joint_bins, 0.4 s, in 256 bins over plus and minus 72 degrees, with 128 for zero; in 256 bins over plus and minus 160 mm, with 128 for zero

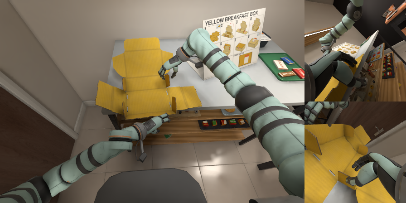R joints 62 31 -32 63 115 -100 -36, 574 -116 956, 8 1 -100, -8 100 0, 30, tips 13 18 105, 18 61 105, 4 60 105. L joints 19 24 -53 121 22 -46 32, 345 -69 894, 28 -45 -85, -51 68 -53, 50, tips 12 -8 104, 18 -71 105, 3 -71 105. Torso joints 284. Base. Camera 112 -5 1403, 58 -4 -81, -7 -100 1

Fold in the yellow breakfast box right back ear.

128 128 128 129 128 128 128 95 128 128 128 128 128 128 128 128 128 126 119 128 119 117 130 127 158 128 128 128 128 128 128 128 128 128 128 128 128 128
